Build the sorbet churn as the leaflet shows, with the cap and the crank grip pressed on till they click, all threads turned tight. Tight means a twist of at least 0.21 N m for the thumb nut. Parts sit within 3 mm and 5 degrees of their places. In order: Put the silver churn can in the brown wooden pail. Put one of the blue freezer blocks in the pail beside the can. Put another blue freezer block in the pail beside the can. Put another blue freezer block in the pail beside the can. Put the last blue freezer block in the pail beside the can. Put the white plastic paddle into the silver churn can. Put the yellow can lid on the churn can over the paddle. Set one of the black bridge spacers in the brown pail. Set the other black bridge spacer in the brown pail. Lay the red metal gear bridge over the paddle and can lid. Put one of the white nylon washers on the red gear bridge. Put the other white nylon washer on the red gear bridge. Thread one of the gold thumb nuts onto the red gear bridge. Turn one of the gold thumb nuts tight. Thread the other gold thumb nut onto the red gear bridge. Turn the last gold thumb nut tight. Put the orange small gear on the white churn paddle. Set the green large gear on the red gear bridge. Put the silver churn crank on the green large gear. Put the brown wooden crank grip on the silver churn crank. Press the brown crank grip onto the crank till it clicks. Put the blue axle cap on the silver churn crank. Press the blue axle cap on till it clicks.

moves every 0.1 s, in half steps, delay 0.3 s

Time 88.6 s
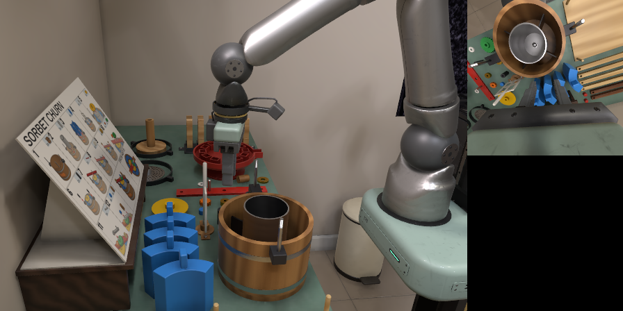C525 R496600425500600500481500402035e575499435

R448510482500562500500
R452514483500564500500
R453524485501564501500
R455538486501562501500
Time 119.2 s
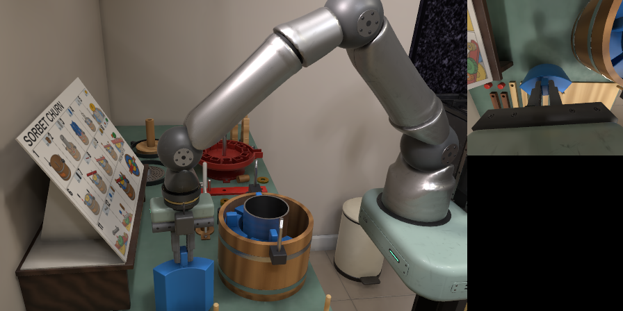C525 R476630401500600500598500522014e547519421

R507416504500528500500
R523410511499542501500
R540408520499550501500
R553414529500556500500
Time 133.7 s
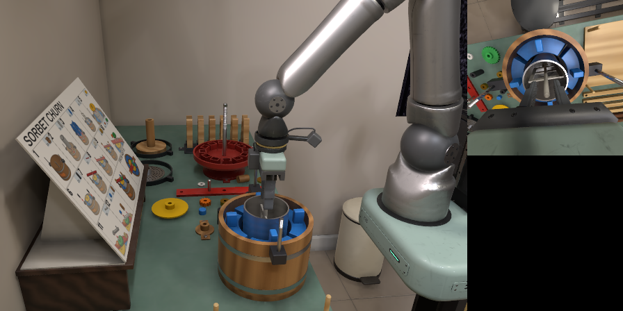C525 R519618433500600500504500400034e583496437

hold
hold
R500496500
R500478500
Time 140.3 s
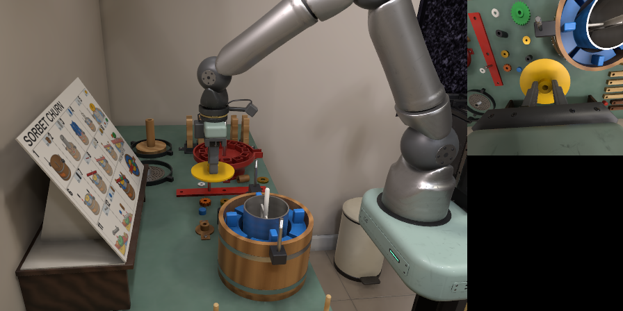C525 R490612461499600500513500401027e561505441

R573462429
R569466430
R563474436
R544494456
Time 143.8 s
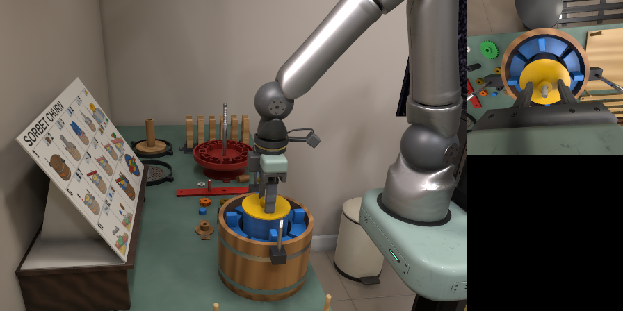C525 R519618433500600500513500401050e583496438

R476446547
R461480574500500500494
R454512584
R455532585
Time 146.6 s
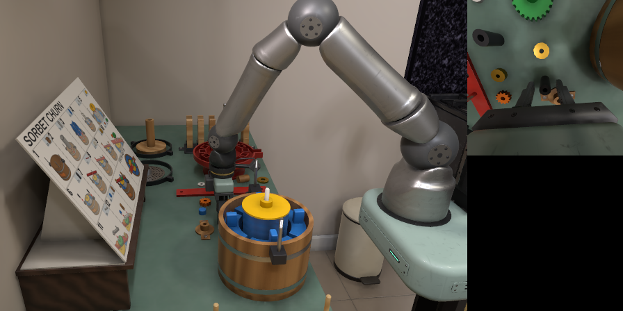C525 R494658479500600500513500401044e538524453

R500500500500500500460
R500498500500500500469
hold
R500500500
hold
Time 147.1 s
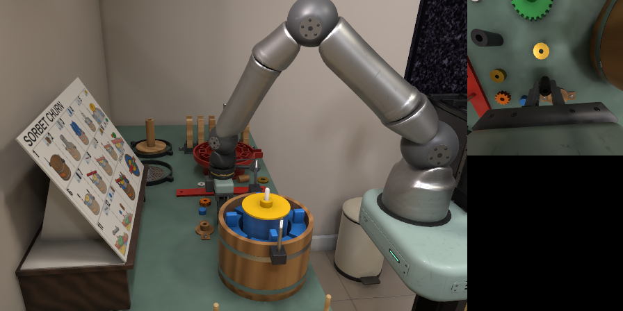C525 R494658479500600500513500401021e537524453

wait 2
R500480500
R501456499
R506430497
R508414494
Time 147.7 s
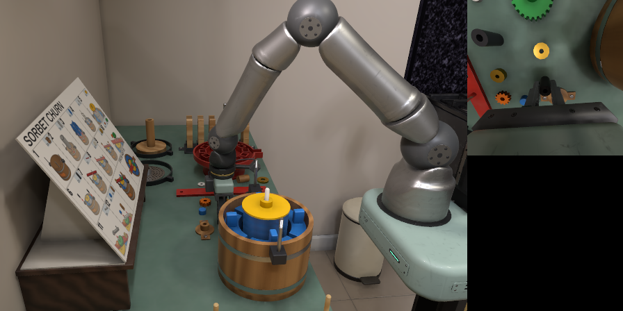C525 R494658479500600500513500401021e537524453

R515404490
R523402486e568446474
R528404483
R530406481
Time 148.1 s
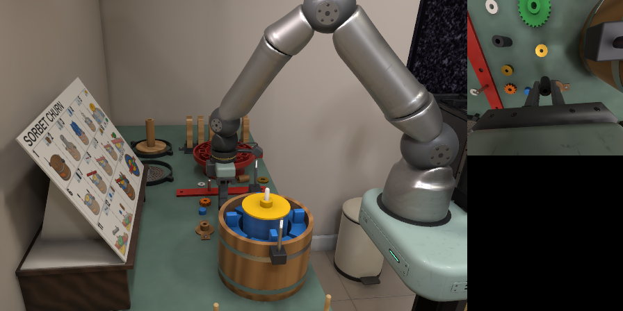C525 R495644479499600500513500401021e546516450

R532406481
R534408477
R538410476
R538410476
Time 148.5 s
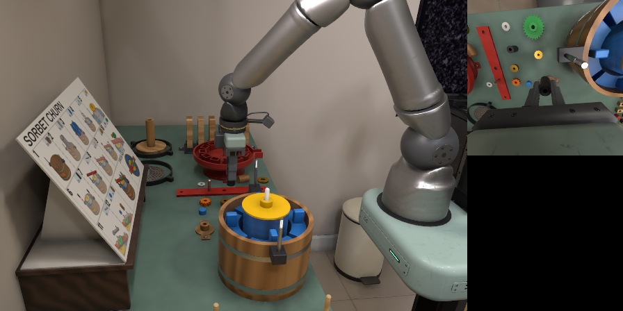C525 R501622475499600500513500401021e563504446

R537414477
R534426480
R524460484
R513494490
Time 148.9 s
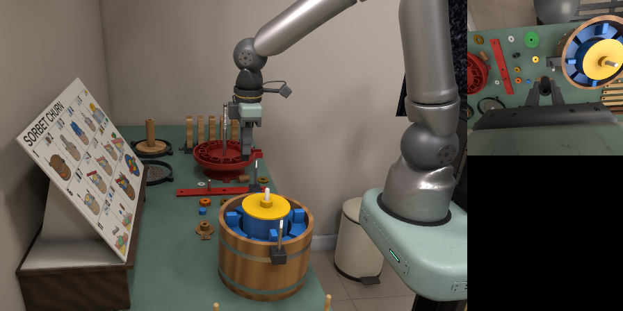C525 R509601470499600500513500401021e583495446

hold
hold
hold
hold
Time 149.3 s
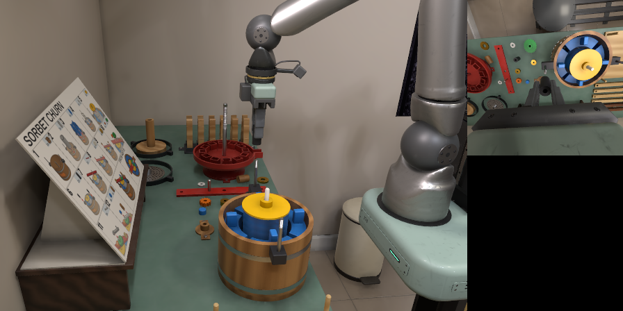C525 R515592467500600500513500401021e594493448

R503518500
R503536500
R500542500
R500540500
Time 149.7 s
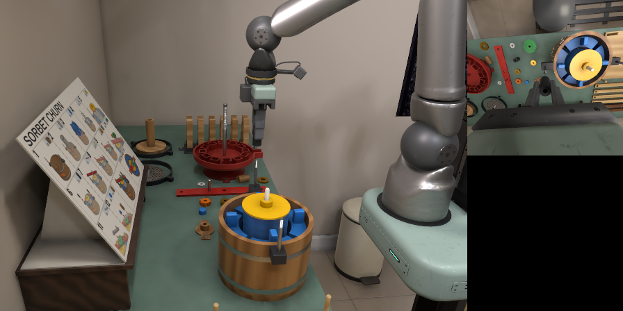C525 R515592467500600500513500401021e594493448

R500530500
R500522500
R500522500
R500526500
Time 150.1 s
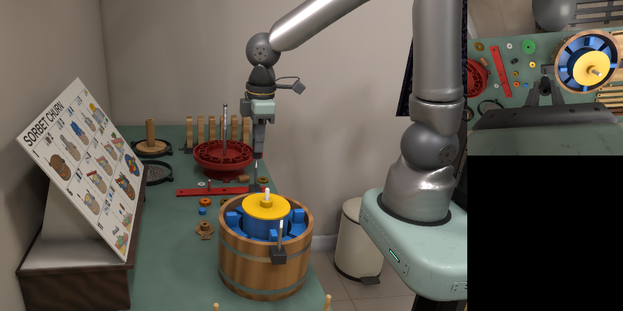C525 R515601467500600500513500401021e589494447

R500522500
R500516500
hold
R500502500
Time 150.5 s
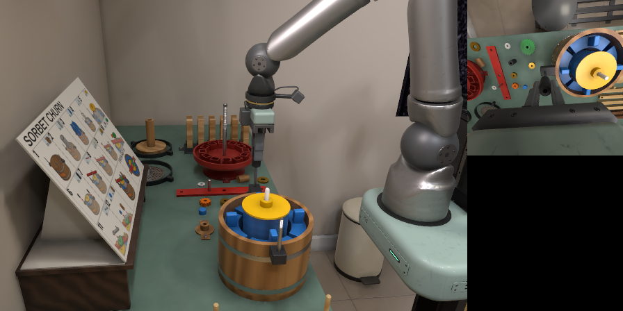C525 R515607467500600500513500401021e586495447

hold
hold
R500518500
R500538500
R500548500
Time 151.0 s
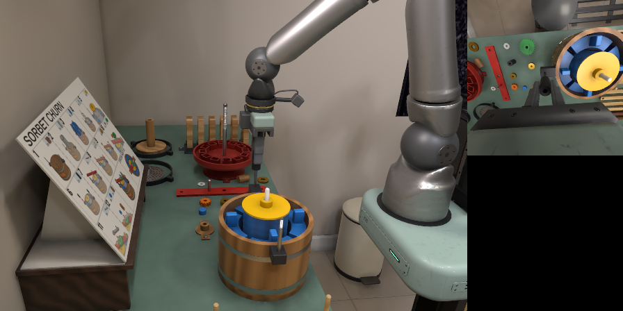C525 R515608467500600500513500401021e585495446

R500546500
R500536500
R500524500
R500512500
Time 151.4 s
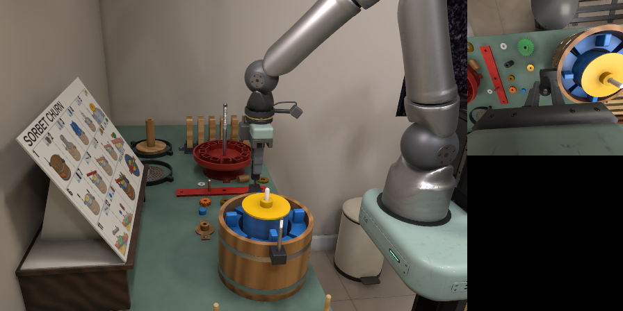C525 R515616467500600500513500401021e580496445

hold
hold
R500500500500500500523
hold
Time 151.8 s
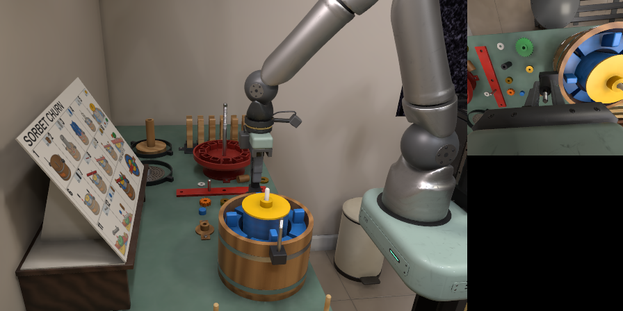C525 R515621467500600500513500401021e575498445

hold
hold
hold
hold
R500478500
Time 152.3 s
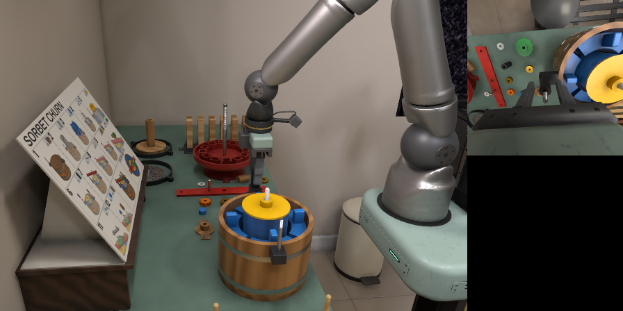C525 R515621467500600500513500401044e575498445

R500452500
R500430500
R500422506500502500500
R500440525500508500500
R499472552500516500500
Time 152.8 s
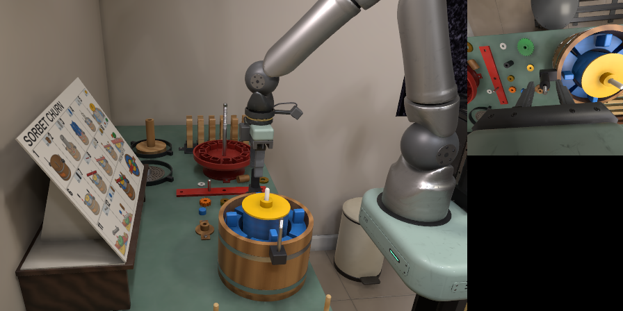C525 R515614467500600500513500401044e579496445

R495514574500524500500
R496548586499530499500
R496564589501530499500e421526506
R498570585501528499500e419532510
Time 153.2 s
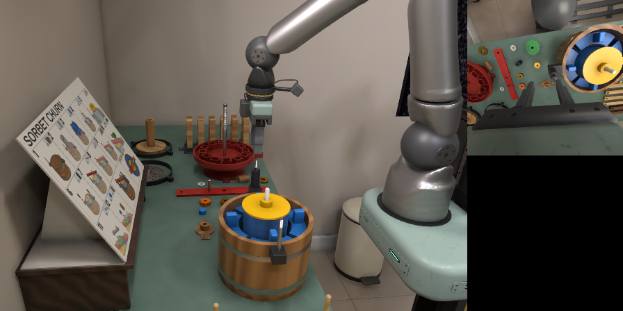C525 R515603475499600500504500400044e587494448

R498578574500528500500
R498586565501530501500
R499592547501528501500
R500592525501524501500
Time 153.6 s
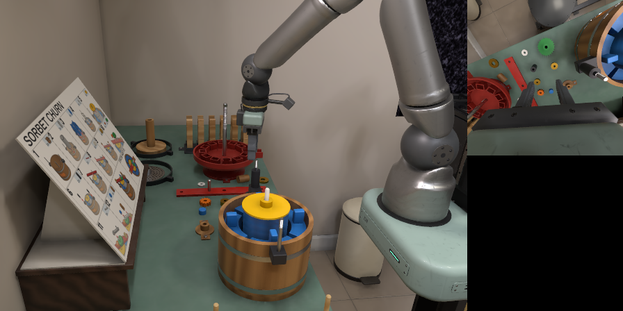C525 R514618493501600500482500402044e570500450

R500572511500514500500
R500548503500506500500
R500524500
hold
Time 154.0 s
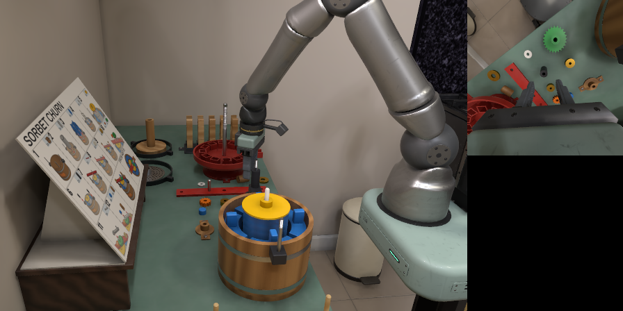C525 R514638502500600500463500407044e554510457

hold
hold
R501520501
R503542503
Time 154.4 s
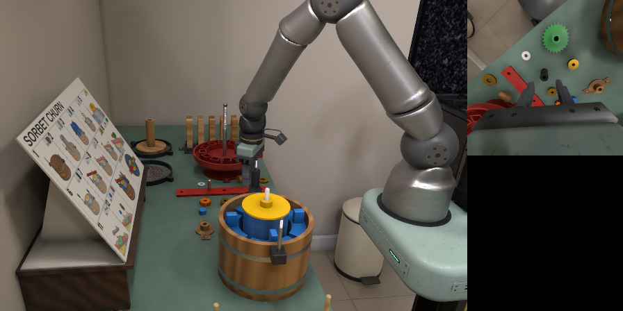C525 R514643502500600500462500408044e550513459

R500554503
R500556500
R501548501
R501532501
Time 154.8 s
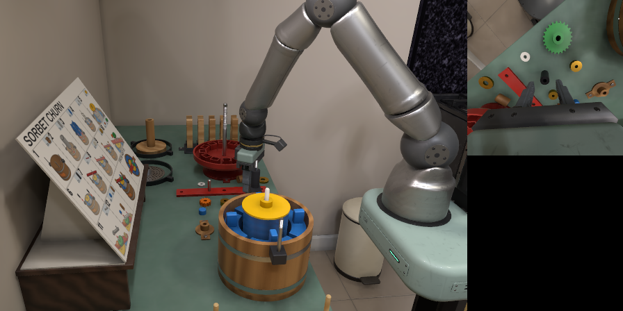C525 R514649503500600500462500408044e547515461

R500514500
hold
R500500500
R500500500500500500460
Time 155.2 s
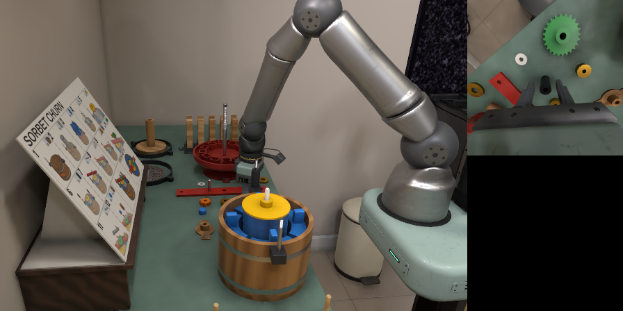C525 R514658503500600500462500408044e542521465

R500500500500500500460
R500500500500500500473
hold
hold
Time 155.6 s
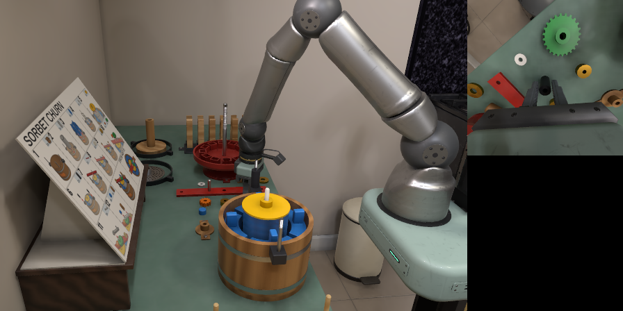C525 R514658503500600500462500408021e542522466

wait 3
R500478500
R500452500
R501428496
R500410492e546452453
R503400483
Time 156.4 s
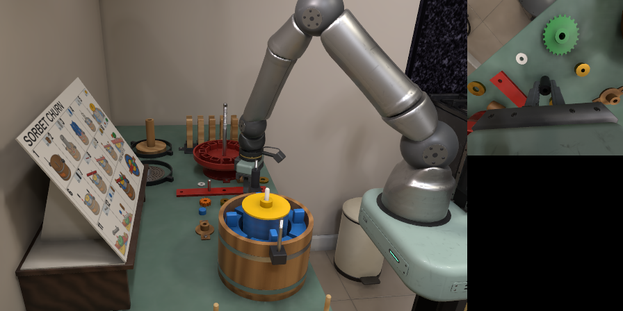C525 R514654503500600500462500408020e543520465

R503400475
R503402466
R503404458
R504410448
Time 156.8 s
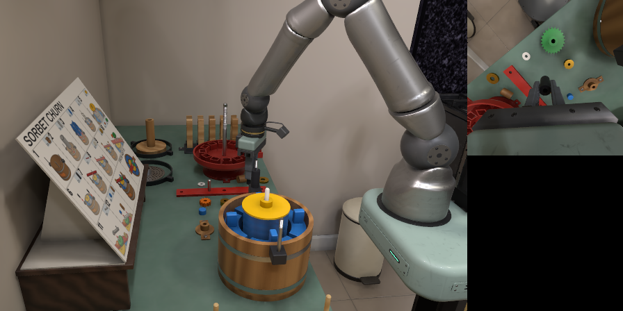C525 R515634500500600500462500408020e553510456

R505418438
R507424428
R507430422
R507438417
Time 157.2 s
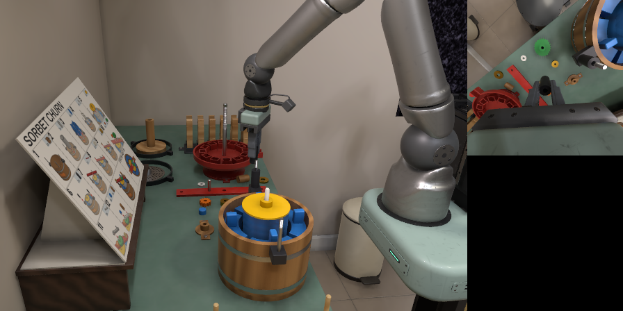C525 R515613490500600500462500408020e571500448

R507446411
R508454407
R508460404
R508464401
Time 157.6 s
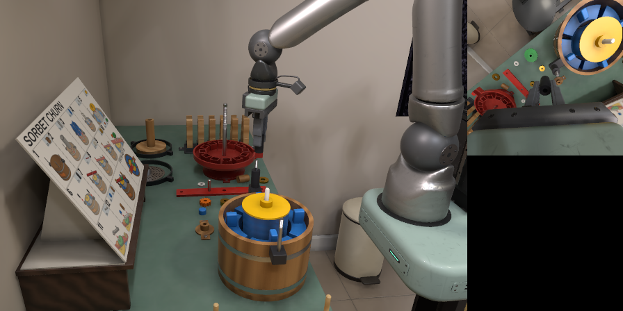C525 R517598472500600500462500408020e589494447

R506466400
R506470400
R509472400
R511474398
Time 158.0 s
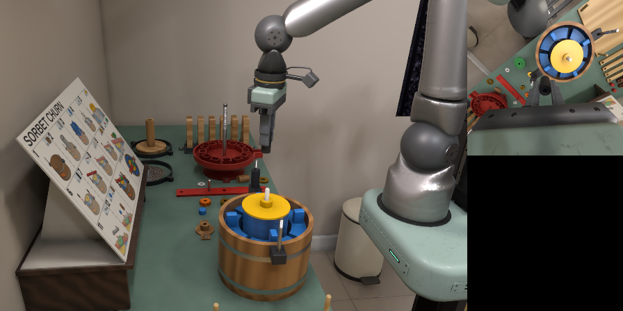C525 R519589450500600500462500408020e600492449

R509478397
R506488397
R506498397
R507520408
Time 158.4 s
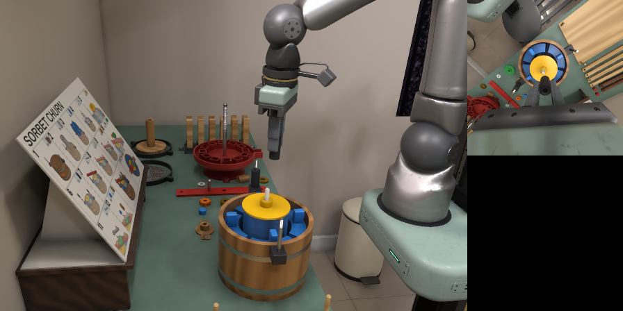C525 R521583427500600500462500408020e603492449

R505540426
R503546458
R503540486
R501522499
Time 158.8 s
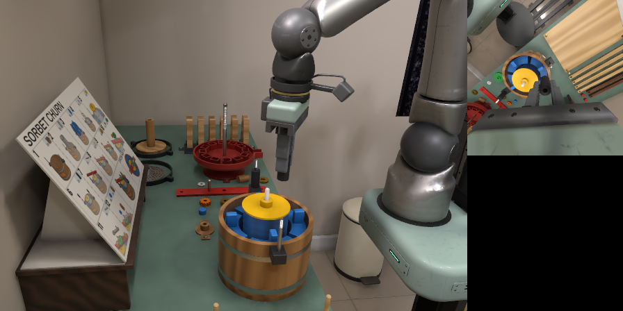C525 R522585406500600500462500408020e599493443

hold
hold
R499518501
R499534501
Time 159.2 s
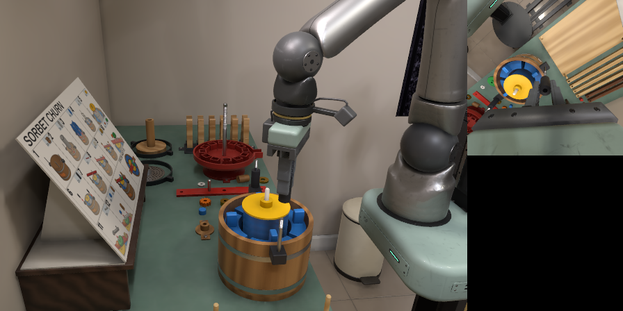C525 R523592402500600500462500408020e595493439

R497542500
R500540500
R500530500
R500520500
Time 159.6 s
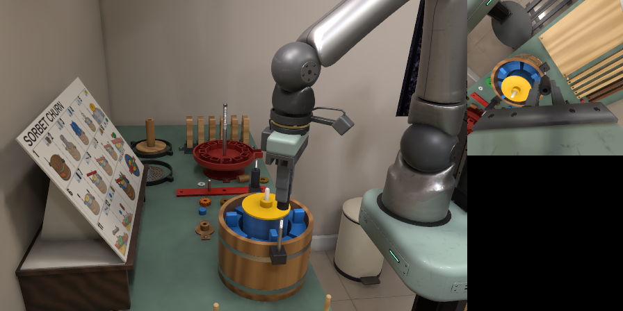C525 R522597403500600500462500408020e594494438

R500522500
R500526500
R500522500
R500516500
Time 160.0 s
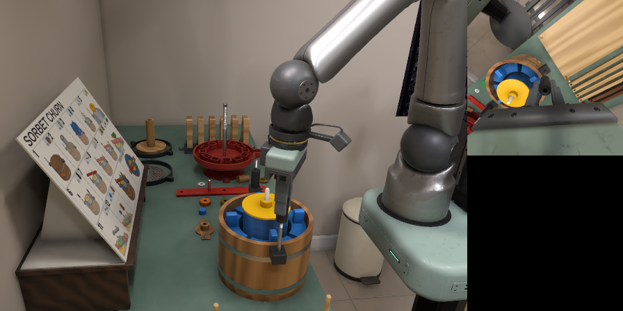C525 R522603403500600500462500408020e591495435

hold
R500502500
hold
hold
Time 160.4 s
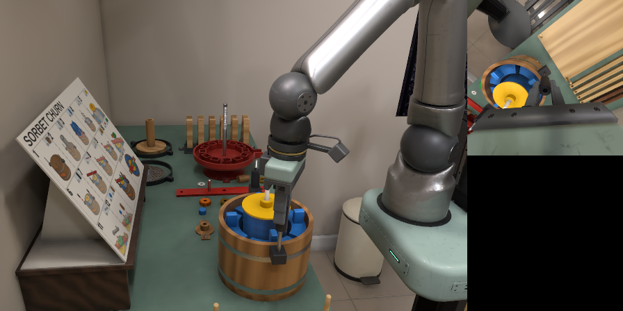C525 R522608403500600500462500408020e588495433

R500518500e493504484
R500538500
R500548500
R499546501
R500536500
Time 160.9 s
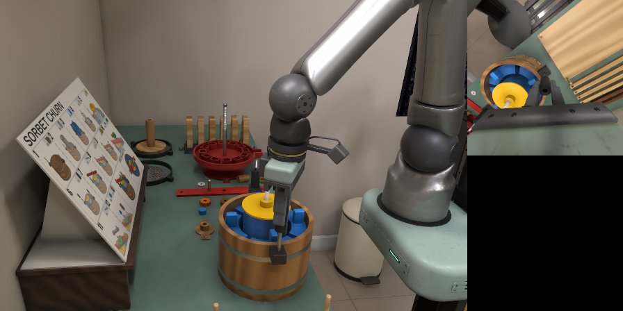C525 R522609403500600500462500408020e588496432

R500524500
R500512500
hold
hold
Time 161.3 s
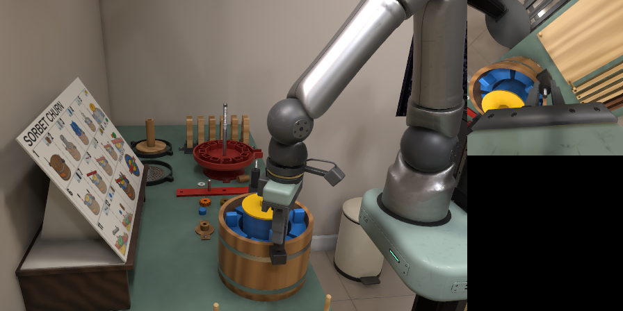C525 R522619403500600500462500408020e583498427

R500500500500500500523
hold
hold
hold
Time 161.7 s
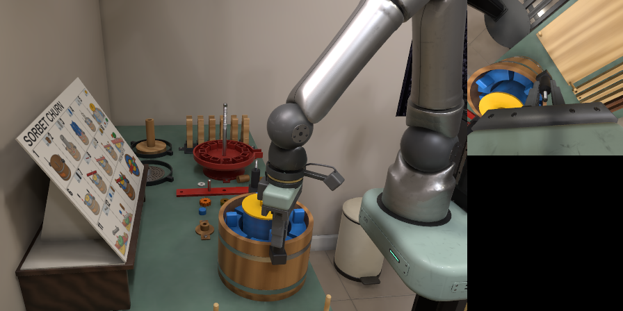C525 R522621403500600500462500408020e582498427

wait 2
R500478500
R500452500
R500430500
R499420504500498500500
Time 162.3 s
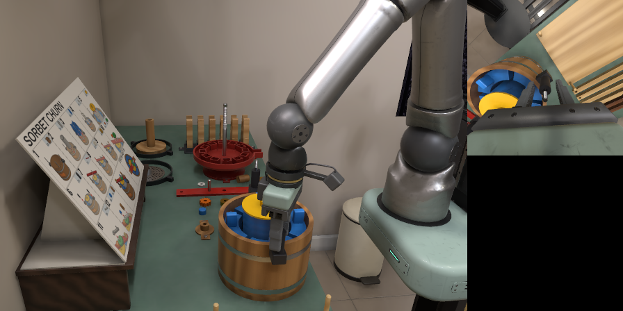C525 R522621403500600500462500408043e582498427

R493420530500494500500
R486432559500492500500
R481458585500490500500
R475482599501488499500
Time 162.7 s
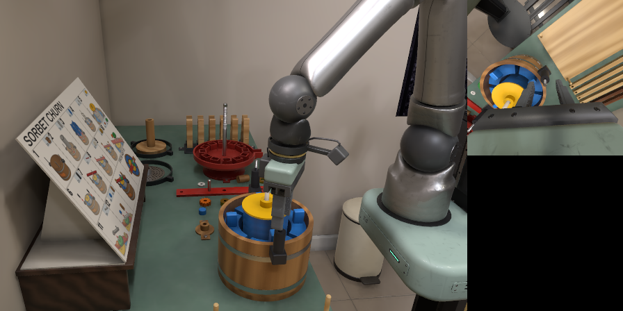C525 R522606403500600500462500407043e589495433

R474500606501486499500
R474510606500486500500
R477516603500488500500
R475518602501490501500
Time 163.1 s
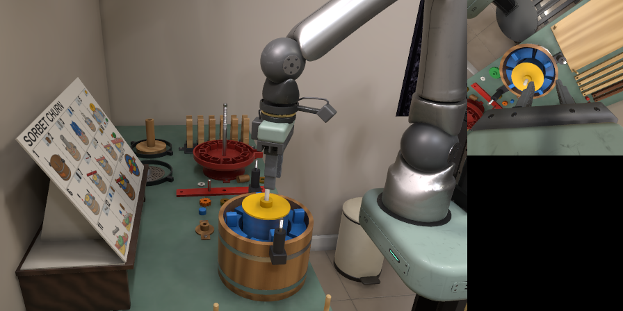C525 R518596420500600500470500405043e594493441

R474520603501490501500
R475522605500490500500
R474524603500490500500
R475526602501490501500
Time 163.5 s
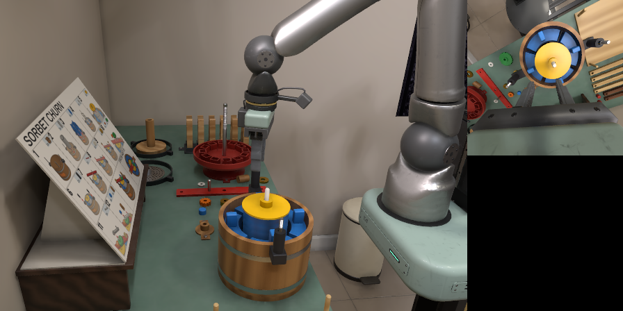C525 R513599444500600500479500402043e590494443

R477526601503492500500
R475524602503492500500
R475526602500490500500e436526519
R475530602500490500500e434530524
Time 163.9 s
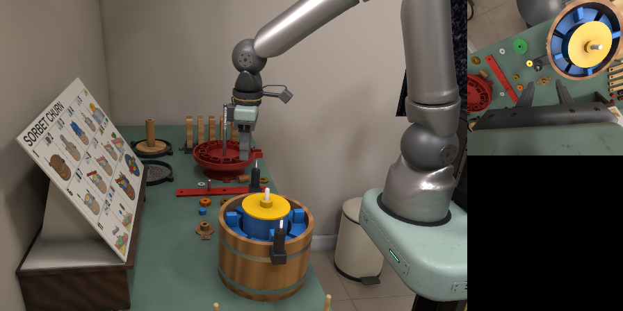C525 R507604467500600499487499401043e580497444

R475536599501488501500e437534536
R477540598501488501500e439536544
R478548593501488501500e441542548
R479556589500488500500e442546553
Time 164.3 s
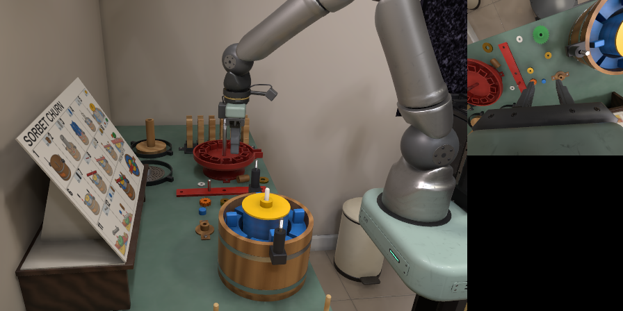C525 R502611490501600500494500400043e565502449

R481566579500488500500e444550554
R483578571501490501500e449554554
R488588550501492501500e455554546
R493586530501492501500e463550537
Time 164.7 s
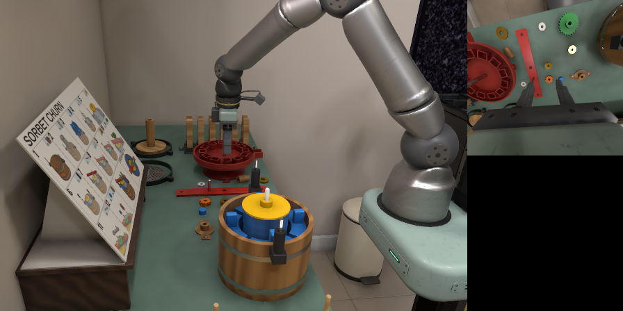C525 R497621511501600500503500400043e551512460

R496570513e473536524
R499548504e482524513
R500522500
R501506499
